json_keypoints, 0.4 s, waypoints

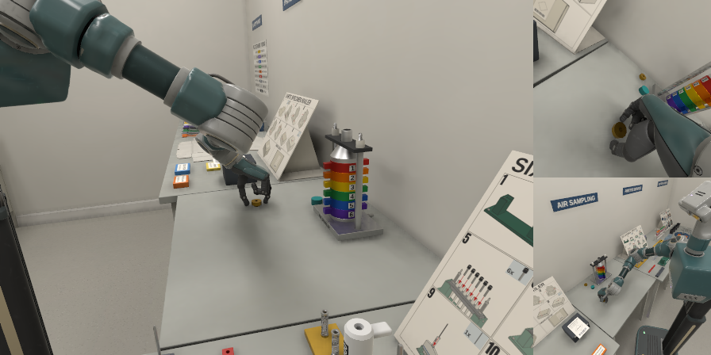R 513 -60 16, 0 0 -100, 89 -45 0, 24, tips 15 19 124, 16 73 125, 6 43 74, -10 40 65, -21 39 59. Base. Camera -11 -833 388, 56 77 -31, 80 -60 -5
{"arm": {"points": [512.5, -59.5, 136.2, 493.0, -49.8, 16.2, 532.4, -69.5, 16.3], "thumb": [15.3, 19.2, 124.2], "index": [15.5, 73.5, 125.3], "middle": [6.2, 43.1, 73.5], "ring": [-9.7, 40.3, 65.3], "little": [-21.0, 39.1, 58.9]}, "base": [0.0, 0.0, 0.000]}

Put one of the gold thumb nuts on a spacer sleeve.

{"arm": {"points": [512.7, -59.9, 133.4, 494.1, -51.1, 13.4, 531.2, -68.9, 13.4], "thumb": [15.2, 24.0, 124.5], "index": [15.1, 69.0, 125.5], "middle": [6.1, 43.7, 74.4], "ring": [-9.8, 40.4, 65.4], "little": [-21.1, 39.1, 59.9]}}
